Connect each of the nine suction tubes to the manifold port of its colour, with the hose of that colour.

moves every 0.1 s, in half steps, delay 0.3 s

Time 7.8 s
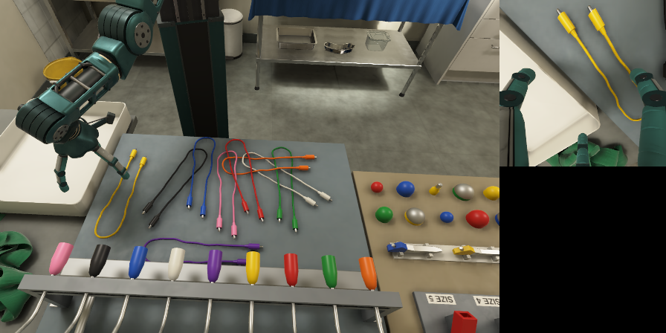C552 R401654361500600500528500404148t500416653i573542653m427542653e433582403

hold
R500494500e500494500
R500480500e500480500
R500464500e500466500
R500454500e500460502
R500456502e500460502
R500468502e500460500
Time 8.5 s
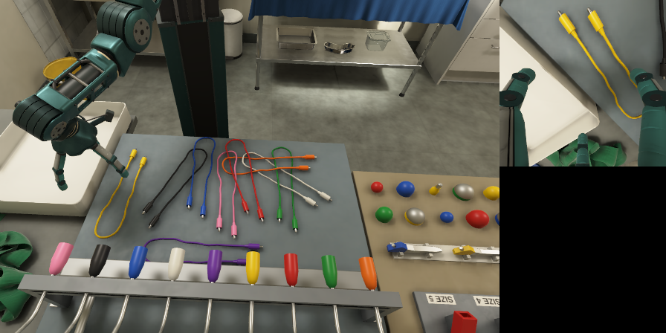C552 R401651361500600500528500404148t500416653i573542653m427542653e433580403

R500484500e500474498
hold
hold
hold
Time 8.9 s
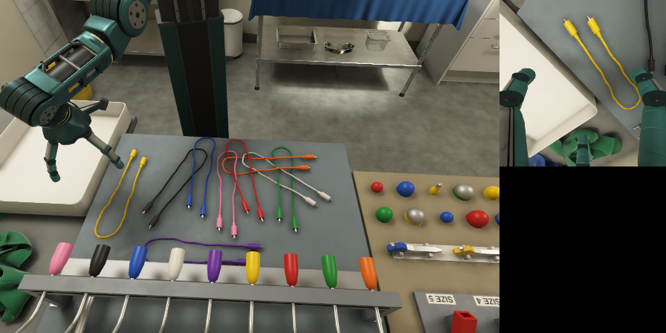C552 R401642361500600500528500404148t500416653i573542653m427542653e433572403

hold
Rt500503500i495497500m505497500
Rt500509502i490494502m510494502
Rt500531507i473485506m527485506
Rt500539506i473485504m527485504
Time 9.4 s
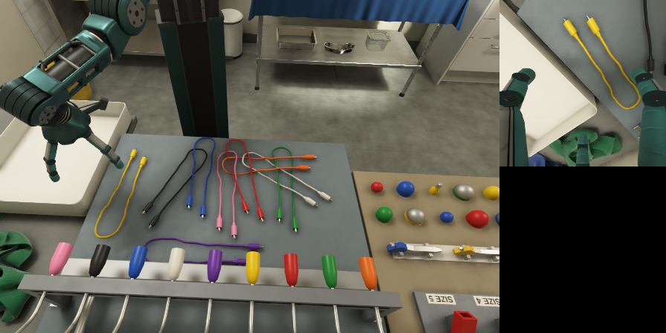C552 R401643361500600500528500404148t500416653i573542653m427542653e433571403

Rt500541502i473485502m527485502
Rt500544493i474485498m526485498
Rt500544484i478487496m522487496
Rt500542475i484491495m516491495
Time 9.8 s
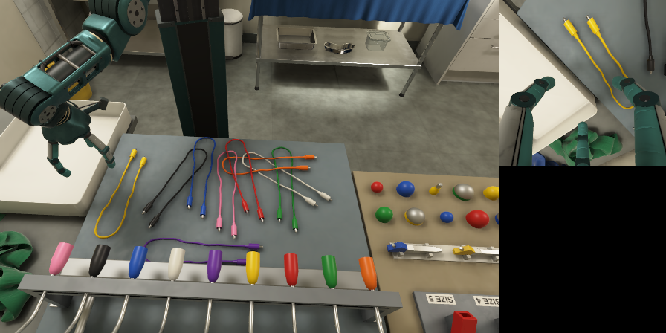C552 R401643361500600500528500404088t500450659i547527658m453527658e433571403

Rt500536469
Rt500528470
Rt500519477
Rt500510486
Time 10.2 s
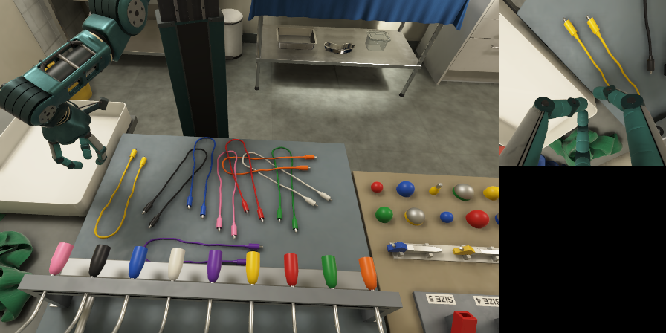C552 R401642361500600500528500404021t500505639i522513653m478513653e433571403

Rt500503490
R504500499
R513504494496498497500t500500495
R526510485491494495500
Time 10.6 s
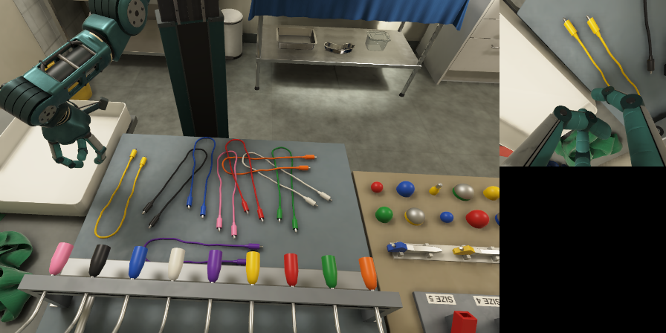C552 R401642361500600500528500404035t500529611i521512652m479512652e433571403

R541514479487492492500
R556516475485490492500
R571516471481486489500
R583516471476484485500
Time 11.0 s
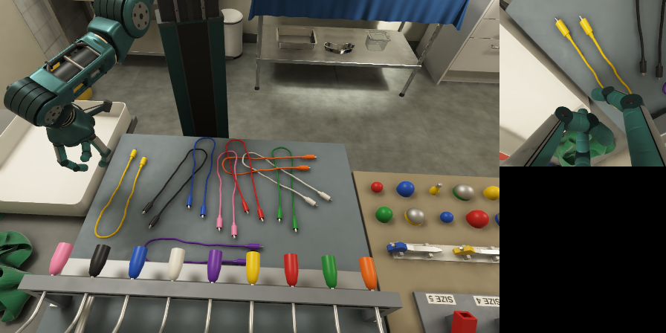C552 R405644359503600495531495405035t500529605i521512652m479512652e434573404

R592514474474482482500t500500501
R602508480472478482500
R609502485470476482500t500500501
R614494496471476480500t500500501
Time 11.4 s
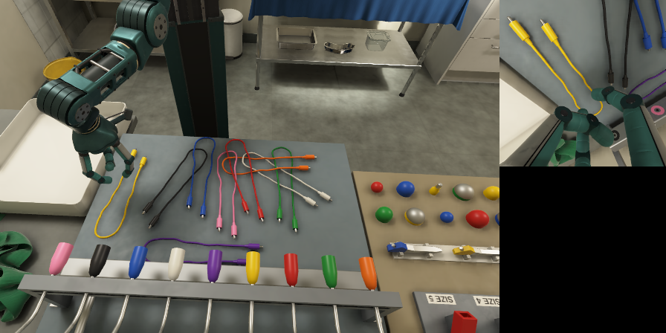C552 R421647352513597481539477411035t500529605i521512652m479512652e441581409

R616486506473474478500t500500501
R613480514473472478500
R610474521472474480500
R603468530474474480500
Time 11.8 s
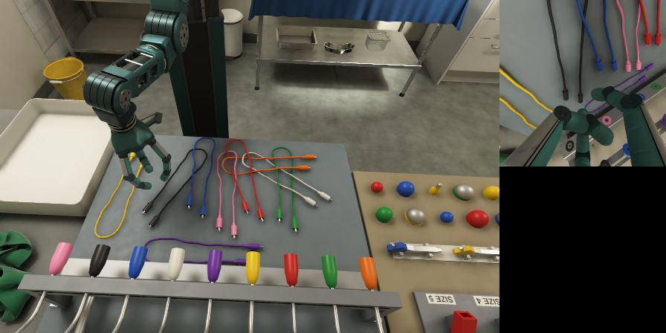C552 R446647350531588465549454427035t500530606i521512652m479512652e450591419

R592466537478476481500
R580466537480478483500
R566468535484480486500
R552474531488484488500
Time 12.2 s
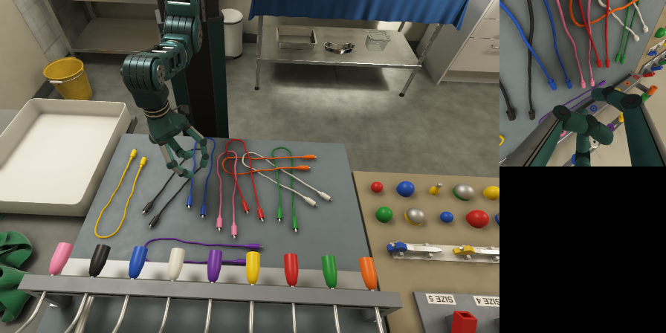C552 R470640355551575457554434448035t500530606i521512652m479512652e457599433

R537480525491488491500
R524486515493492493500
hold
R502500502
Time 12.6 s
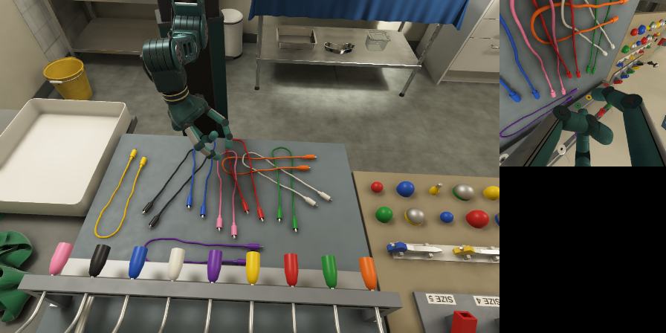C552 R484634362563565457553424463035t500530606i521512652m479512652e460602443

hold
hold
hold
B500500505
B500500517
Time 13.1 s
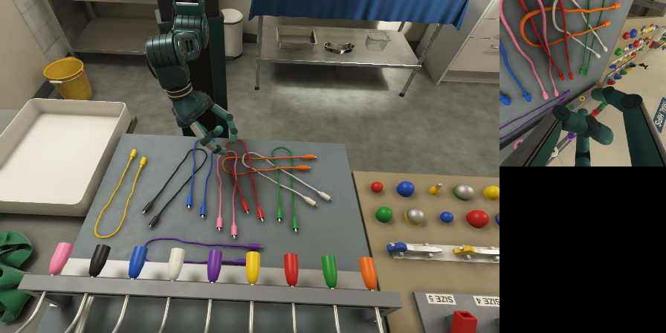C552 R487632364566562457552422466035t500530606i521512652m479512652e461603445

B500500535
R502500500 B500500550
R504500501 B500500561
B500500566
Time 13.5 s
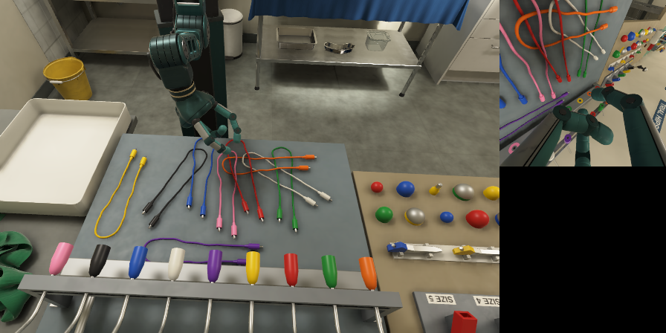C552 R490632365567562460553422468035t500530606i521512652m479512652e461603445

B500500567
B500500562
B500500553
B500500541
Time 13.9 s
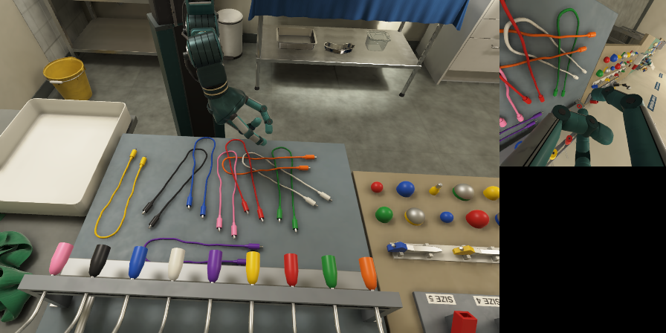C552 R513632374573562473558422478035t500530606i521512652m479512652e468603447

B500500524
B502500508
R497500498 B510500500
R498500496 B522500499
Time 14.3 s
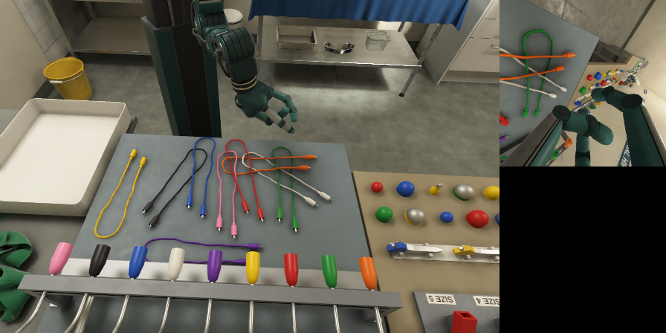C552 R528632383577562484561422487035t500530606i521512652m479512652e474603450

B536500499
B547500499
B555500500
B559500500
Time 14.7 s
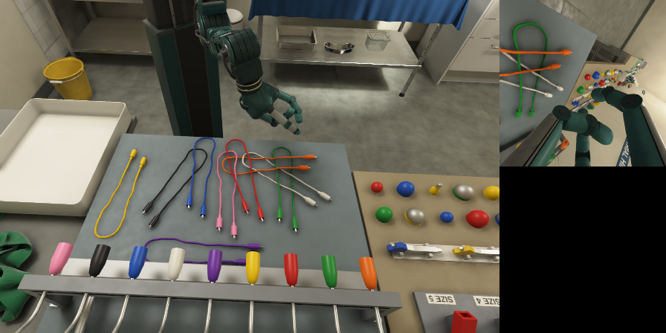C552 R532632379577562484560421488035t500530606i521512652m479512652e478603446

B560500500
B556500500
B550500500
B539500500
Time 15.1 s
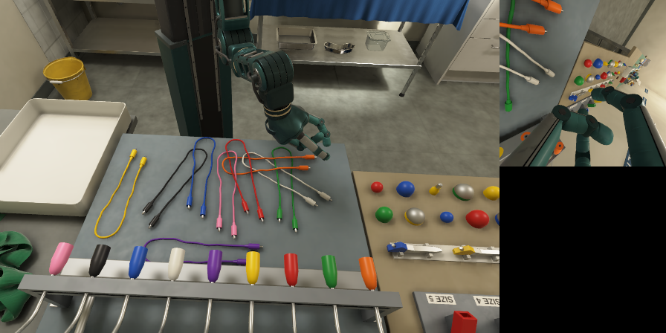C552 R548633359577562484561422487035t500530606i521512652m479512652e492603428

B527500500
B513500500
B503500496
B499500487
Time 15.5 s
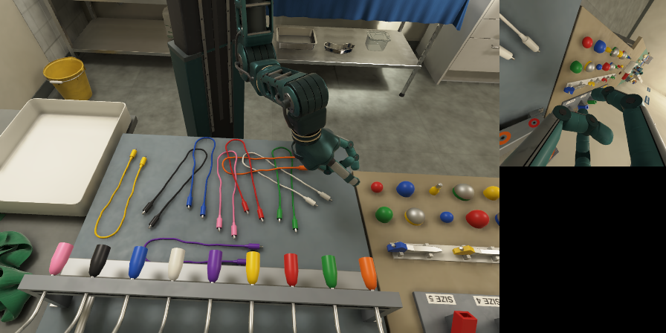C552 R561633342577562485561422487035t500530606i521512652m479512652e505603410

B499500474
R499500497 B499500461
B500500451
B501500442
